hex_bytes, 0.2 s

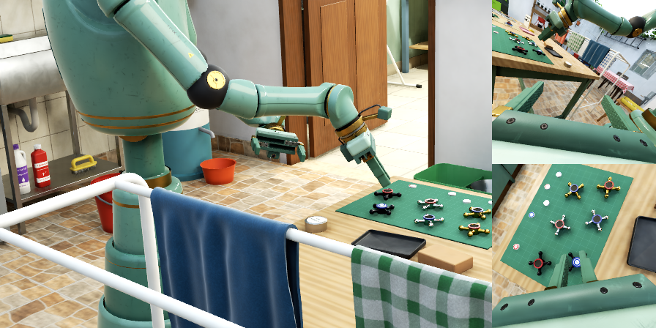R 269 594 1728, 50 86 -7, -13 0 -99, 21. L 49 613 2039, 8 7 -99, -96 -25 -10, 110. Camera 677, -2 30 95, 100 6 0

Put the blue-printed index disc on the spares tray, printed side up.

7B080088D800800800CF175E7DA804800800800000
